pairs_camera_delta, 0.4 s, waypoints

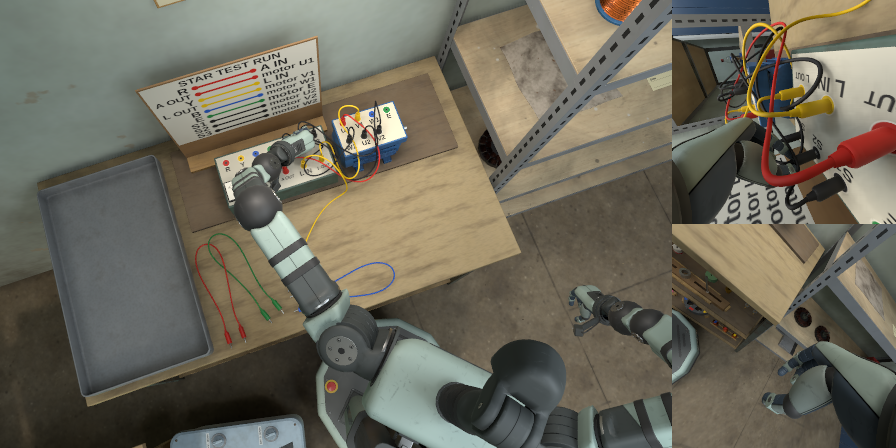R 580 210 1281, 2 55 84, -9 -83 55, 17, tips 12 19 104, 13 60 105, 6 36 62, -8 34 55. L -96 -238 1416, -15 -51 84, -97 25 -3, 0, tips 7 -29 104, 14 -47 106, 6 -37 57, -8 -34 50. Base. Camera 2268, 0 -24 -97

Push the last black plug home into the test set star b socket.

R: position x=+0 y=-1 z=+0 grip=-1 thumb thumb_x=+0 thumb_y=+0 thumb_z=+0 middle middle_x=+0 middle_y=+0 middle_z=+0 ring ring_x=+0 ring_y=+0 ring_z=+0 | L: position x=-1 y=+0 z=+2 rotation rx=-0.1 ry=-0.1 rz=+0.0 grip=+12 thumb thumb_x=+8 thumb_y=+7 thumb_z=+0 index index_x=-2 index_y=-9 index_z=-1 middle middle_x=+0 middle_y=+0 middle_z=+4 ring ring_x=+0 ring_y=+0 ring_z=+4 | base forward=+0 left=+0 turn_left=+0.0
